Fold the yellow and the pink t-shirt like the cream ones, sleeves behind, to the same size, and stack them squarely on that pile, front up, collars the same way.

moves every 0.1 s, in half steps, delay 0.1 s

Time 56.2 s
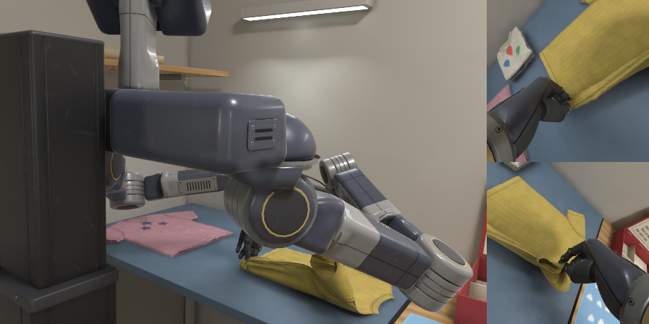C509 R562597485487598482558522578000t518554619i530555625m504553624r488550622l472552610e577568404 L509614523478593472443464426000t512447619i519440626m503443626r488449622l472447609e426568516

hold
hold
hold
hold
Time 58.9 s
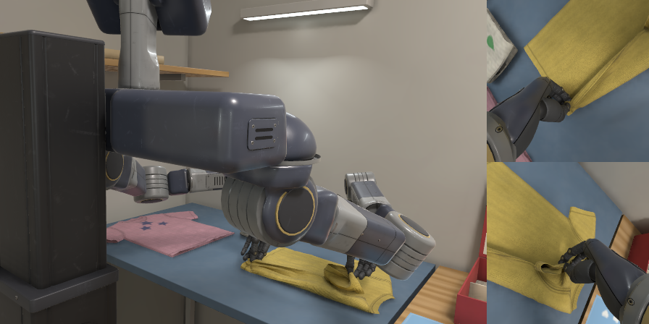C509 R575614503475591468555541573000t518554619i530555625m504553624r488550622l472552610e570565422 L512617528463579450453438437000t512447619i519440626m503443626r488449622l472447609e443563516

R500516500 L498504500496500504500
R500508500 L498502500498500502500
hold
hold
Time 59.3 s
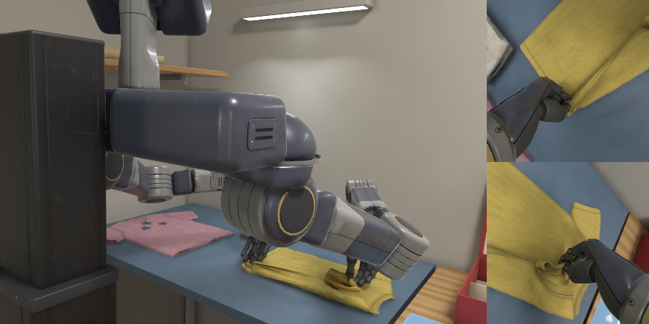C509 R575618503475591466555542572000t518554619i530555625m504553624r488550622l472552610e569565423 L512618528461576448454435439000t512447619i519440626m503443626r488449622l472447609e444563516

hold
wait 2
R496490494 L498498496
R494482492 L496496494502500500500
R492472488502500498500e512488492 L496494494504500498500
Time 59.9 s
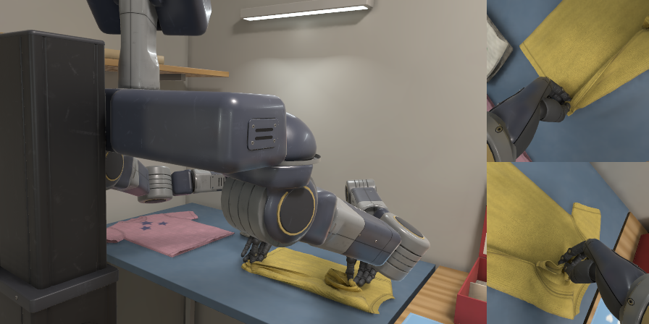C509 R575617503475591466555542572000t518554619i530555625m504553624r488550622l472552610e570565422 L512618528461576448454435439000t512447619i519440626m503443626r488449622l472447609e444563516

R488466484 L494494492504500496500
R484464480502500500500 L494494490504500496500
R484464480504500498500 L494494492504500498500
R484470478504500498500 L494494492506500498500
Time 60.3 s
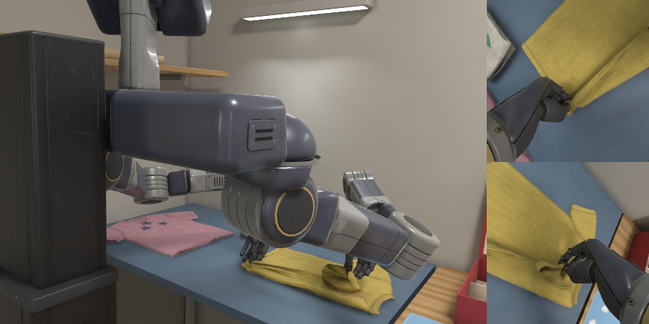C509 R572609499476592468556540573000t518554619i530555625m504553624r488550622l472552610e573564418 L511617527463579451452439437000t512447619i519440626m503443626r488449622l472447609e440564517

R482476476502500498500 L492494490506500496500
R480482474502500498500 L492496490504500496500
R478486474504500498500 L492498490504500496500
R478490472504500498500 L494498490504500496500
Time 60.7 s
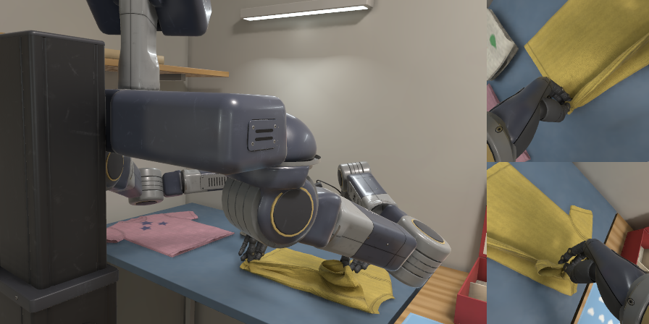C509 R569605494478593471556537574000t518554619i530555625m504553624r488550622l472552610e575565413 L510616525466582454451443435000t512447619i519440626m503443626r488449622l472447609e437565517

R476490468502500498500 L494498492504502498500e488498502
R476492468502500498500 L492500492506500498500e488498502
R474494466504500498500 L494498490506500496500e486502500
R474494466 L494498490504500496500
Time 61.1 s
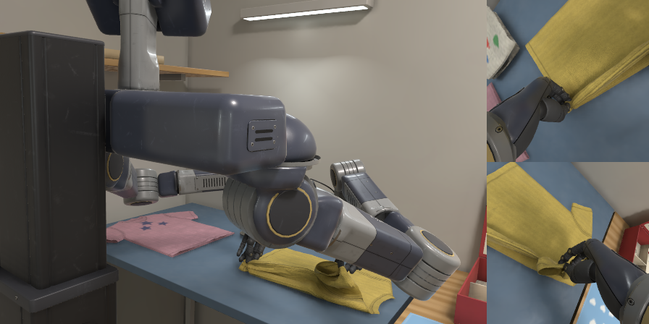C509 R564603488480594473557534575000t518554619i530555625m504553624r488550622l472552610e576568407 L509616523467585458449447432000t512447619i519440626m503443626r488449622l472447609e433565517

R476494468502500498500e504506480 L492500492504500496500
R480498476e504502484 L494500494
R486498482 L496500496502500498500
R492500490500500500500
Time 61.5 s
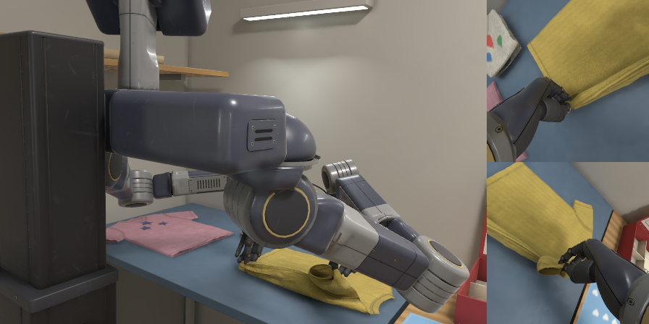C509 R559602482481595475558532575000t518554619i530555625m504553624r488550622l472552610e577570403 L508616522469586460448450431000t512447619i519440626m503443626r488449622l472447609e431566517

hold
hold
hold
hold
hold
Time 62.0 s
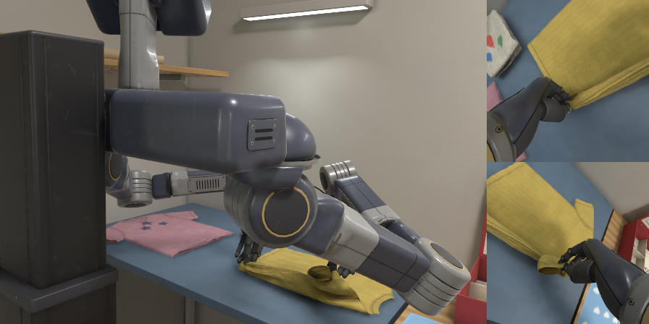C509 R558602481481595475558532575000t518554619i530555625m504553624r488550622l472552610e577570403 L508616522470587460447450431000t512447619i519440626m503443626r488449622l472447609e431567517

L498498498
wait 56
R502500502 L500500498500500502500
R506504508498500502500 L500500500498500502500
R512508514 L502500502496500502500
R514512518496500502500 L502500504496500504500
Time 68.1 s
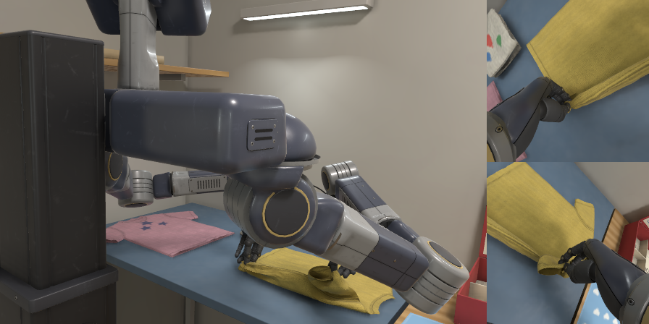C509 R560604483480594474557533575000t518554619i530555625m504553624r488550622l472552610e576570404 L508616522469586459448448432000t512447619i519440626m503443626r488449622l472447609e432566517

R516514520494500504500 L502502504496500504500
R516514522494500504500 L504502504496500504500
R518516520496500504500 L504502504494500504500
R518516520496500504500 L502500504494500504500
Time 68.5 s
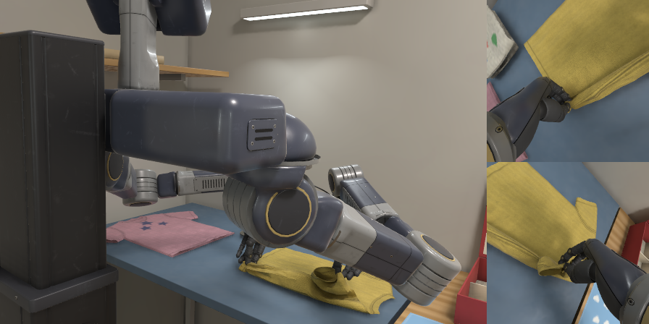C509 R564607488477592469556538573000t518554619i530555625m504553624r488550622l472552610e575569409 L509617524466583455450444434000t512447619i519440626m503443626r488449622l472447609e435565517

R516516522496500504500 L502500502496500504500
R516516522494500504500 L502502504496500504500
R516518520494500504500 L502502504494500504500
R516518520496500504500 L504502504494500504500
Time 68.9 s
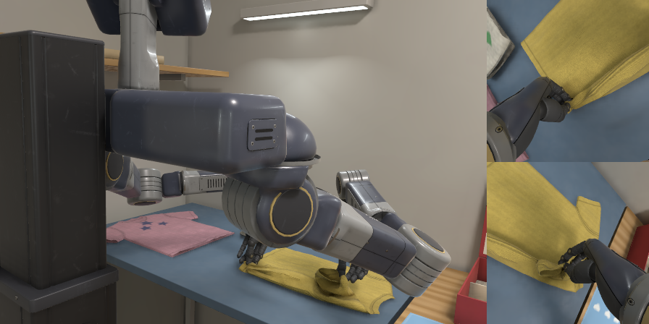C509 R568611493474590465554544572000t518554619i530555625m504553624r488550622l472552610e573567414 L510617525463580452452440437000t512447619i519440626m503443626r488449622l472447609e438565517

R514518518496500504500 L504502504494500504500
R514520518494500504500 L502502502494500506500
R514520518494500504500 L502502502496500504500
R514516516496500504500 L502500504496500504500
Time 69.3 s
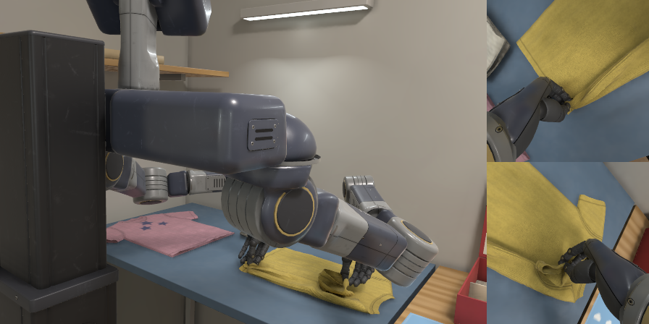C509 R571616497470587461553549569000t518554619i530555625m504553624r488550622l472552610e571566421 L510618526461576449454435439000t512447619i519440626m503443626r488449622l472447609e442564516

R510512512498500502500 L502500502
R506508508498500500500 L500500500498500502500
R502504502
hold
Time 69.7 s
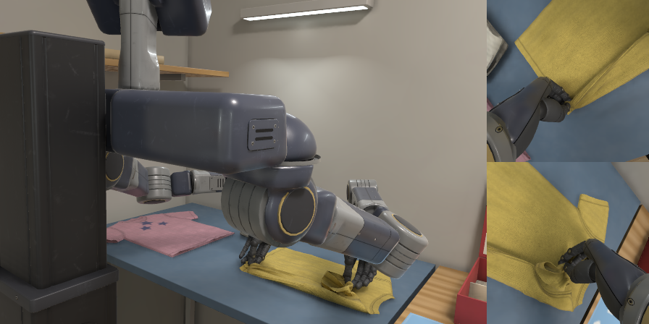C509 R573618500470586459552551569000t518554619i530555625m504553624r488550622l472552610e569565424 L511618526459574447455433441000t512447619i519440626m503443626r488449622l472447609e444563516

hold
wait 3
R500498498t501515491i490486494m500496498r500502500l500502500 L500498500t506484491i501520491m502509495r500498500l500499500
R500496500t499497500i491496497m500505500r500508500l500506500 L500496500t504502500i501508496m501500498r499491501l500493501
Rt498476505i493508500m500514502r500519500l499518500 L500494500502500498500t503523505i501494499m501490499r500483501l500483500
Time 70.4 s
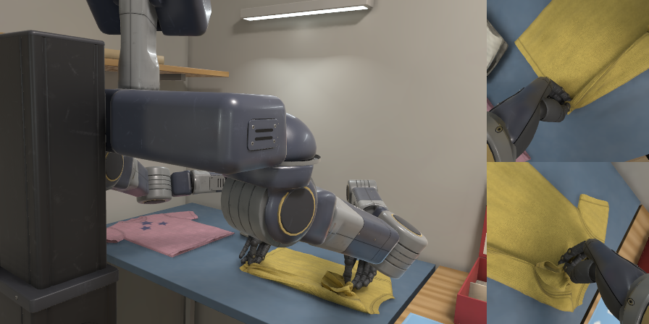C509 R573618500470586459552551569000t517554619i528556626m504553623r488551622l472553610e569565424 L511618526459574447455433441000t513447619i522440626m503442626r488448622l472446609e444563516

R500496498t499472506i495514499m500516502r500516500l500518500 Lt501531505i498489499m501488499r500482500
R500494498t498464507i496512499m501518503r500510500l500511500 L500496500t502532505i499487500m501487500l501491499
R500494500t499480502i498509500r500507500l501507499 L500494500t500516501i500492500l501493499
R500496500t500492500i499503500m500504500 L500496500502500498500t500504501m500492501
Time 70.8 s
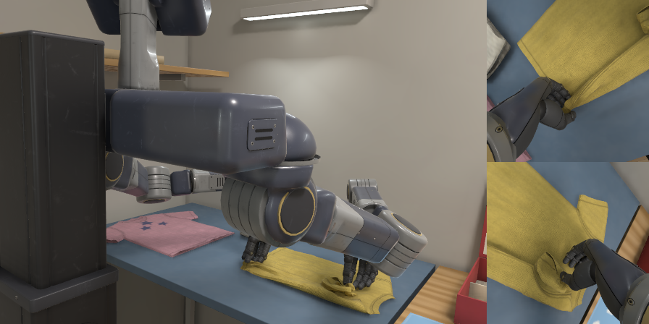C509 R573617500470586459552551569031t515525625i521571625m504570625r488568622l472570610e569564424 L511617527460575448455434440032t515477624i521430625m504431625r488429622l472430609e444563516

R500496500502500500500t500500499m500501500 L500498500t500499500
R500496500t500502500i500499500m500499500 L500496500t500498500m500495500l500499500
R500496500 L500496500502500498500
R502496502502500498500 L502496502504500496500
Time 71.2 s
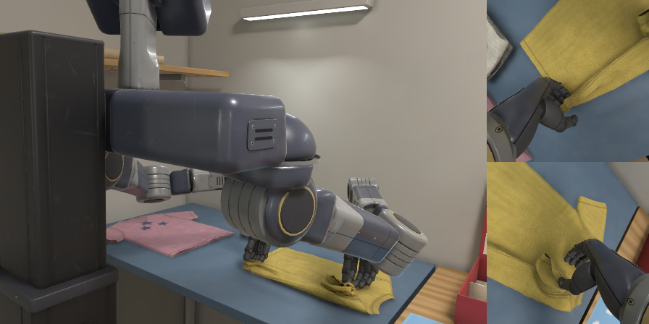C509 R573617500470586460552550569035t515522624i521572625m504572625r488572622l472574609e569564424 L512616527461576449454435439036t515478624i521428625m504426625r487428622l473426609e443563517

R504496504506500496500 L504496508508500494500i500501500m500499501
R508496510510502494500e506494496 L510494514512500492500m500500501
R510496514512502492500 L514490516514500490500m500501501
R512492514512500490500 L514488518518500486500m500503500
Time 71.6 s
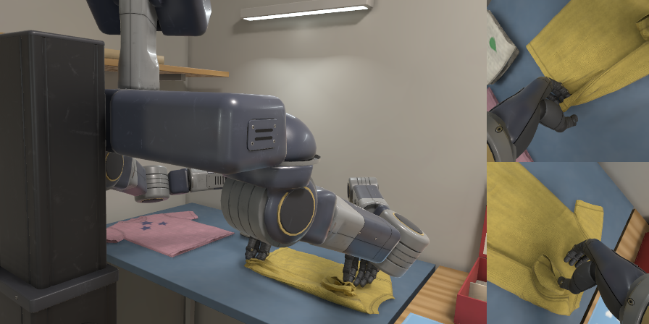C509 R575616503472589465554545571034t515522624i521571625m504571625r488572622l472574609e570563423 L514616530465582454451442435036t515478624i521429625m504425626r487428622l473426609e441562517

R512492514514500488500 L512488518518500484500e486494506
R510490514514500488500 L508488516518500486500
R510488514514500490500 L508486512520500486500
R510488514514500490500 L506486510520500484500
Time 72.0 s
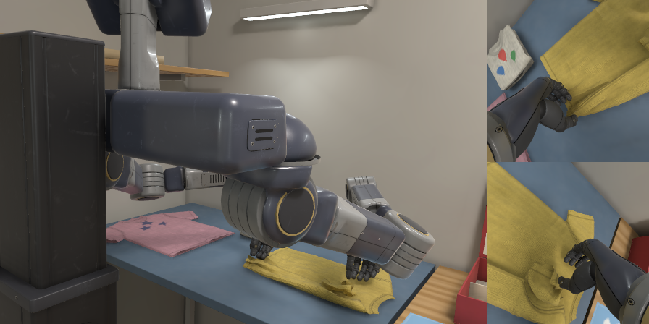C509 R578614507480595474557532575034t515522624i521571625m504571625r488572622l472574609e571564421 L517613535474591467445458428034t515478624i521429625m504428626r487428622l473426609e437562518

R508488512514500488500 L506486508518500484500
R508484512516500488500 L506484508518500486500
R508480512516500490500 L504480508518500486500
R508478510514500490500 L502480506518500486500m500501500
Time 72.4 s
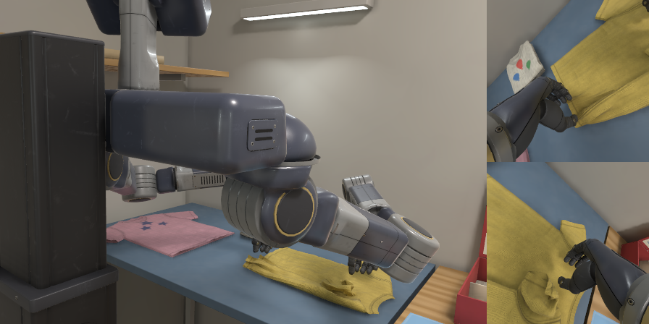C509 R580612511488598486560519578034t515522624i521571625m504571625r488572622l472574609e572565418 L519610537485597481441476423034t515478624i521429625m504428626r487428622l473426609e431563518

R508476510514500488500 L502480506518500486500
R506474510514500488500 L502480502518500486500e480500500
R504476508512500490500 L500480500516500488500
R504480506508500494500 L498482500512500490500
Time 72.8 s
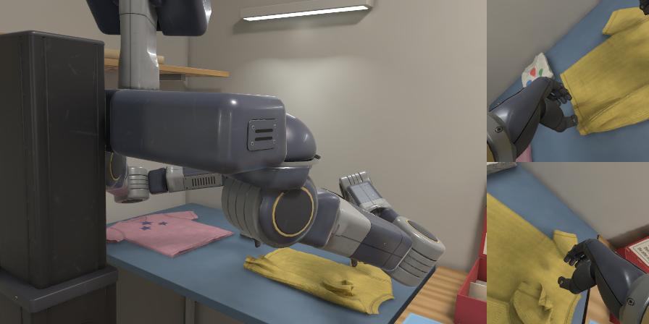C509 R583606514497600496561505579034t515522624i521571625m504571625r488572622l472574609e573565416 L520606539496600494439493421034t515478624i521429625m504429625r487428622l473426609e426564518

R502486504506500496500 L498488500508500492500
R500492500 L500494498506500496500
hold
hold
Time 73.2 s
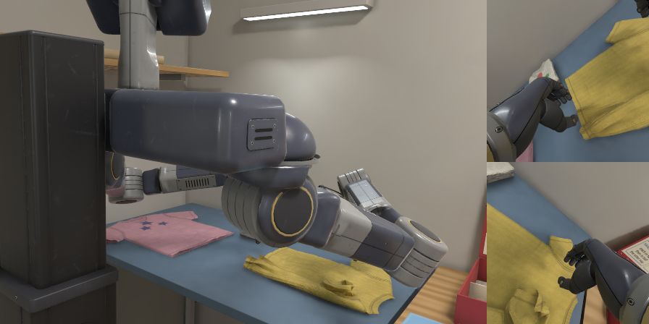C509 R583604515499600500561501579034t515522624i521571625m504571625r488572622l472574609e574565415 L520604540500600500439500420034t515478624i521429625m504429625r487428622l473426609e425565517

hold
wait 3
R498498500
hold
hold
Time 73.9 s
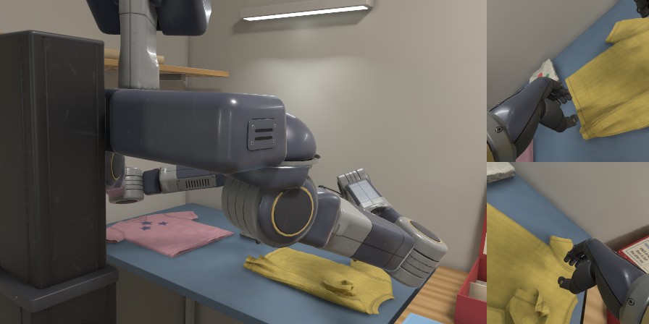C509 R583604515499600500561501579034t515522624i521571625m504571625r488572622l472574609e574565416 L520604540500600500439500420034t515478624i521429625m504429625r487428622l473426609e425565517

hold
R494498490
R488500480496504504500
R480500470492506506500 L498498498
R476500466492508508500e506496492
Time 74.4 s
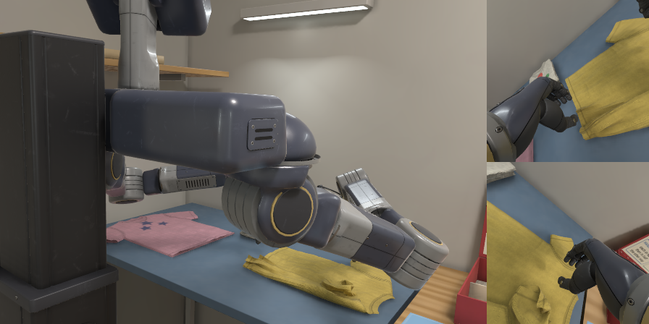C509 R581604512497600497562504578034t515522624i521571625m504571625r488572622l472574609e574566414 L520604540500600500439500420034t515478624i521429625m504429625r487428622l473426609e425564517

R474502464490510510500
R474502462490510510500
R474502464490508510500
R478504468488508510500
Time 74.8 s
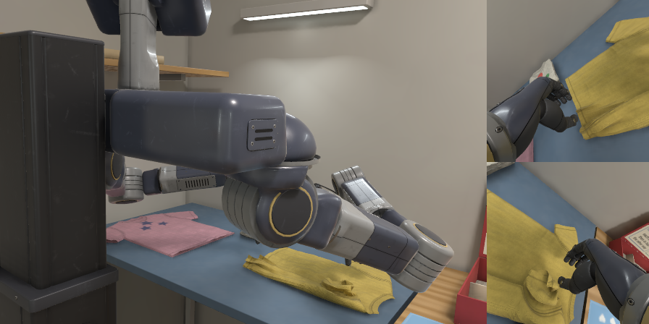C509 R575605504490599491567513573034t515522624i521571625m504571625r488572622l472574609e575566412 L520604540500600500439500420034t515478624i521429625m504429625r487428622l473426609e425565517

R480506472488510510500
R480508474488510510500
R482508476490510510500
R484508480490508510500
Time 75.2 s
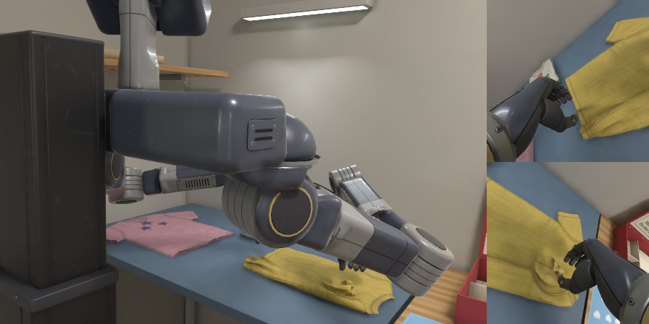C509 R571606498482597483571525566034t515522624i521571625m504571625r488572622l472574609e574567412 L520604540500600500439500420034t515478624i521429625m504429625r487428622l473426609e425565517

R488514482494506506500
R490522484498502502500
R490530488
R490534490e496514492
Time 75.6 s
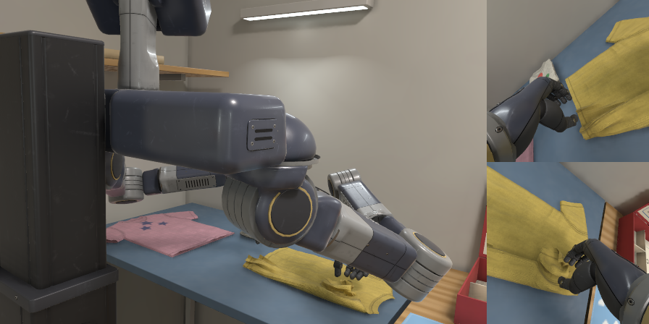C509 R568611494477595480572530563034t515522624i521571625m504571625r488572622l472574609e573571410 L520604540500600500439500420034t515478624i521429625m504429625r487428622l473426609e425565517

R492528492e498508494
R496520496
R502510500
R506504502
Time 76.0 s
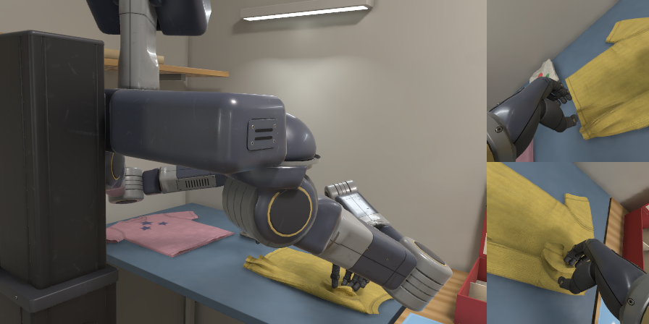C509 R567616493477595480572530563034t515522624i521571625m504571625r488572622l472574609e573572409 L520604540500600500439500420034t515478624i521429625m504429625r487428622l473426609e425565517

R508500504
R510498506
R512498508
R514500508
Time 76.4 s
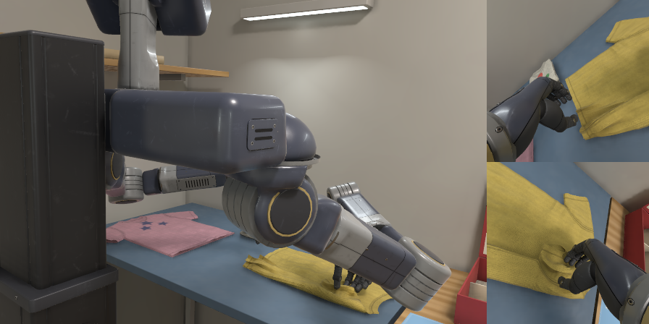C509 R569617494477595480572530563034t515522624i521571625m504571625r488572622l472574609e573572410 L520604540500600500439500420034t515478624i521429625m504429625r487428622l473426609e425565517

R514500508
R512498508
R512498508
R512500508
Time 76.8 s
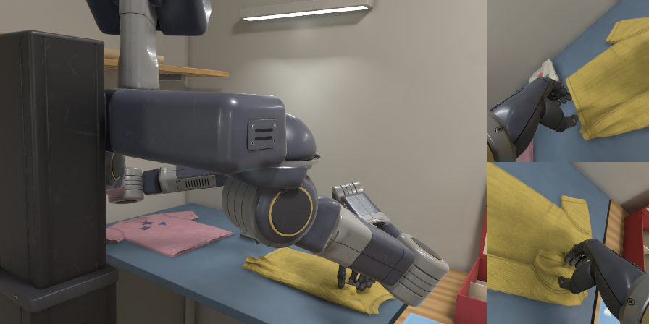C509 R573617497477595480572530563034t515522624i521571625m504571625r488572622l472574609e573571412 L520604540500600500439500420034t515478624i521429625m504429625r487428622l473426609e425565517

R512500508
R510500508
R510498506
R508498502
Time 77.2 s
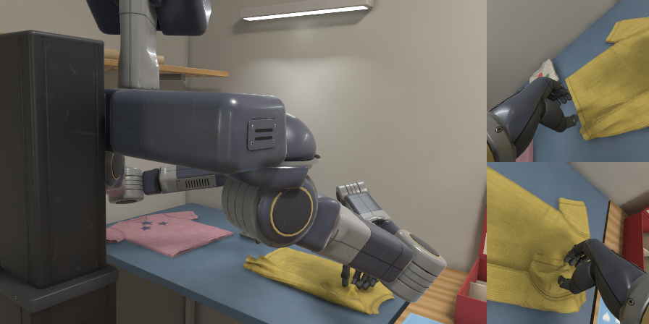C509 R575617499477595480572530563034t515522624i521571625m504571625r488572622l472574609e572570414 L520604540500600500439500420034t515478624i521429625m504429625r487428622l473426609e425565517

hold
hold
hold
R504500502
R508500506498502500500
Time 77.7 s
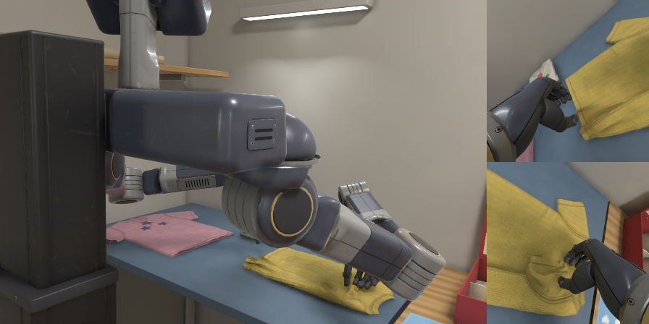C509 R576617500477595480572530563034t515522624i521571625m504571625r488572622l472574609e572570414 L520604540500600500439500420034t515478624i521429625m504429625r487428622l473426609e425565517

R514498510
R518498514
R520498514
R518498514
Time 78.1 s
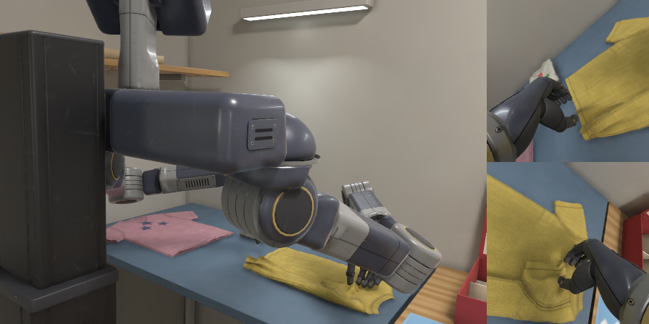C509 R580617502477595480572531562034t515522624i521571625m504571625r488572622l472574609e572567417 L520604540500600500439500420034t515478624i521429625m504429625r487428622l473426609e425565517

R514496512504498498500
R508494510506496496500
R504490508508494492500
R500486508508492490500e506494496
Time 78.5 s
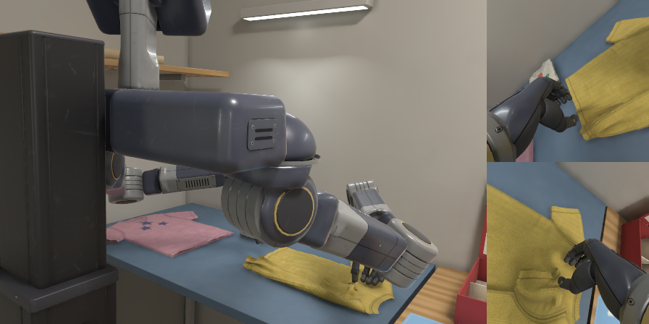C509 R582616505479596482571528564034t515522624i521571625m504571625r488572622l472574609e571567418 L520604540500600500439500420034t515478624i521429625m504429625r487428622l473426609e425565517

R500486506508492492500
R500482506508494492500
R500480508508494490500
R500480508510492490500
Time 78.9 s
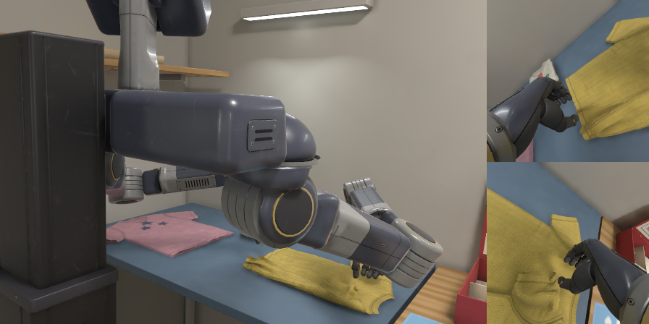C509 R583613508487598487569519570034t515522624i521571625m504571625r488572622l472574609e573566417 L520604540500600500439500420034t515478624i521429625m504429625r487428622l473426609e425565517

R502482508510492492500
R502482508508492494500
R502480510508492494500
R502478512508492492500
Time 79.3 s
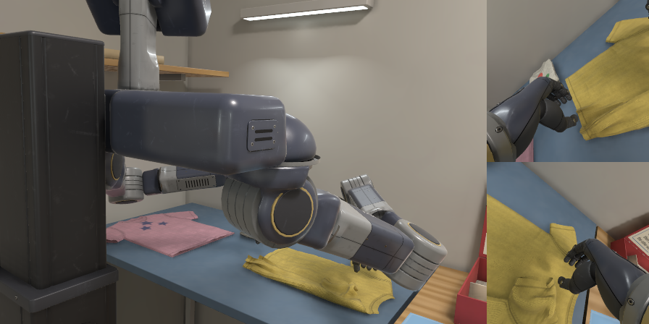C509 R584609510493600493566510575034t515522624i521571625m504571625r488572622l472574609e574566415 L520604540500600500439500420034t515478624i521429625m504429625r487428622l473426609e425565517

R500478512508492492500
R500480508506494494500
R502484506506496496500
R500490504504496498500
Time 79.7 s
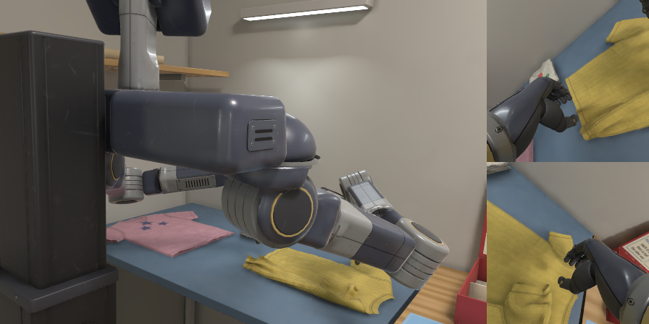C509 R584604513499600499562501579034t515522624i521571625m504571625r488572622l472574609e574565415 L520604540500600500439500420034t515478624i521429625m504429625r487428622l473426609e425565517

R500496500
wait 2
R498498498
hold
B507500500
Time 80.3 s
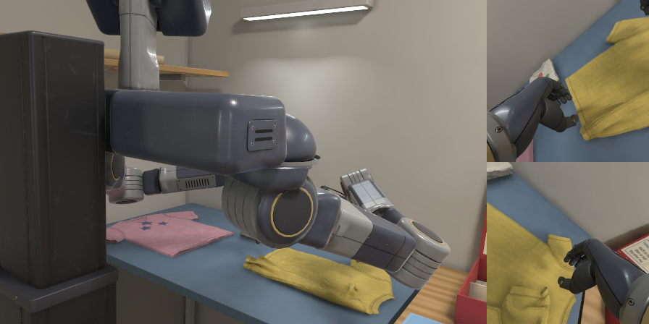C509 R585604514499600499561501579034t515522624i521571625m504571625r488572622l472574609e574565415 L520604540500600500439500420034t515478624i521429625m504429625r487428622l473426609e425565517

B518500500
R502502502500500500500 B530500500
B538500500
B543500500
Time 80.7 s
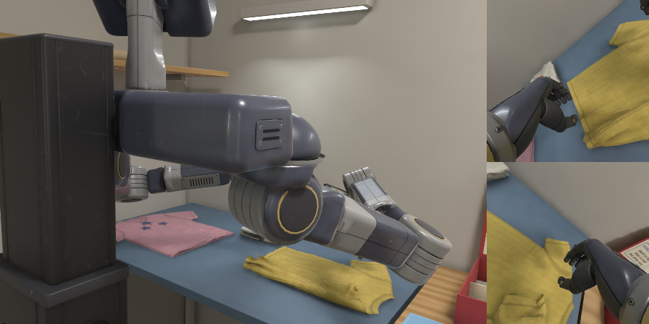C509 R590604521500600500561501579034t515522624i521571625m504571625r488572622l472574609e581565424 L525604547500600500439501420034t515478624i521429625m504429625r487428622l473426609e432565527

B543500500
B538500500
B529500500
B518500501
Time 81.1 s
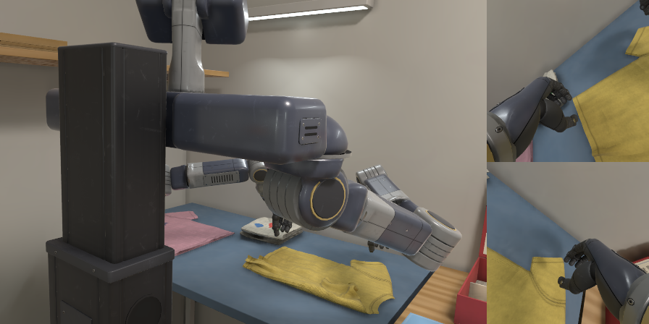C509 R602604536499600499561501579034t515522624i521571625m504571625r488572622l472574609e592565437 L537605562500600500439500420034t515478624i521429625m504429625r487428622l473426609e442565540

B507500501
hold
hold
hold
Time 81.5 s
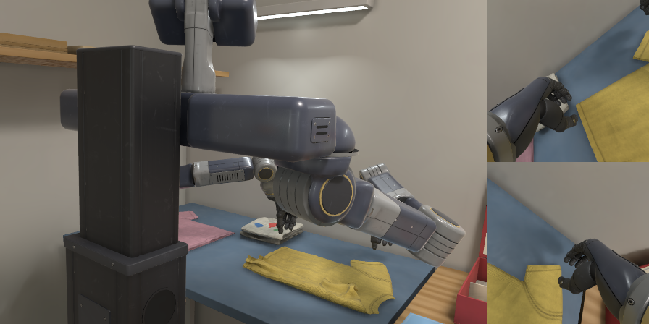C509 R603604538500600499561501579034t515522624i521571625m504571625r488572622l472574609e593565439 L538604564500600500440500420034t515478624i521429625m504429625r487428622l473426609e443565542

hold
hold
hold
hold
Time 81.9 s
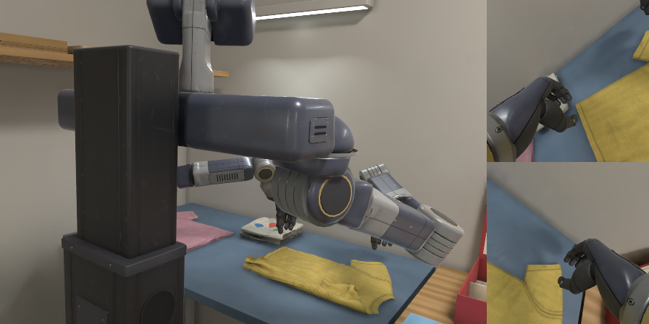C509 R603604538499600499561501579034t515522624i521571625m504571625r488572622l472574609e593565439 L538604564500600500440500420034t515478624i521429625m504429625r487428622l473426609e443565542

hold
hold
R500504500t500501500r500498500l500498500 L504502498i500499500r500502500l500502500
R500508502t500506499i500498500m500498500 L508506496t500495499i500502500m500502499
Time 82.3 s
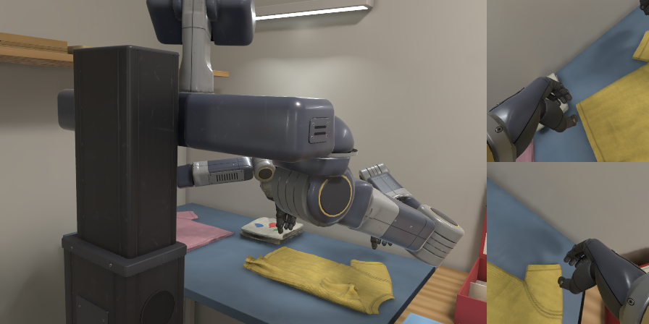C509 R603604538500600499561501579034t515522624i521571625m504571625r488572622l472574609e593565439 L538604564500600500440500420034t515478624i521429625m504429625r487428622l473426609e443565542

R498512502502500498500t500502500 L512510494t500498500m500502500
R498516504t500505499i500497499 L514514494502500498500t500495499m500502499
R500518504502500498500t500498500i500499500 L516516492t500501500m500501500
R500518504504500498500 L514518494502500498500t500496500i500502500m500501500
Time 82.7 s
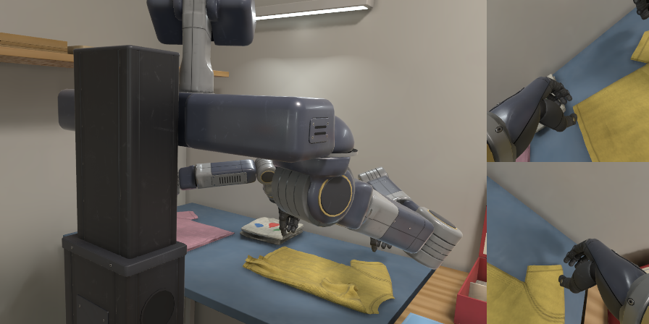C509 R603608539501600500561499579027t515527624i521568625m504569625r488570622l472572609e592567439 L542607563501600501440501420028t515474624i521431625m504431625r488430622l473428609e446566541

R500520502i500501501 L512518494t500503501i500499501m500499501
R500520500502500498500 L510518494t500502501
R498518500 L506518496502500498500i500499500
R498520498 L502520498
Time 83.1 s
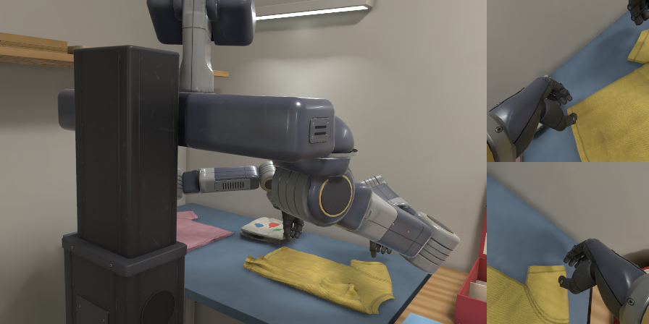C509 R603613540502600502561497579030t515524624i521569626m504569625r488570622l472572609e591570439 L544612562502600502440503420030t515476625i521430626m504430626r488430622l473428609e448569540

R498520498502500500500 L500520498502500500500
R498518500 L500522498
R500518498 L500522496e502504498
R498518498 L500520498
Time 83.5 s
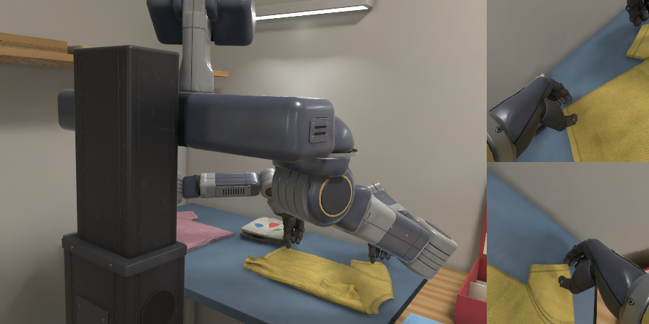C509 R603617540502600503561496579030t515524624i521569626m504569625r488570622l472572609e590572438 L544616562502600503440503420030t515476625i521431625m504430626r488430622l473428609e448571539

R498514498 L498514500
R498510498 L498512498
hold
hold
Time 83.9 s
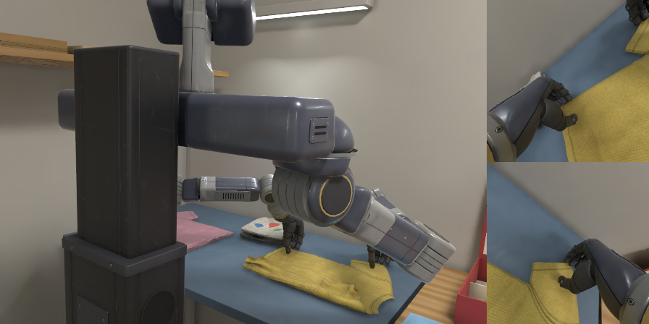C509 R603620540502600503561497579030t515524624i521569626m504569625r488570622l472572609e589573438 L544620562502600503440503420030t515476625i521431625m504430626r488430622l473428609e448572539

hold
R500500498 L500500498
R500502498 L500502498
R500504498
R498504498 L498502498
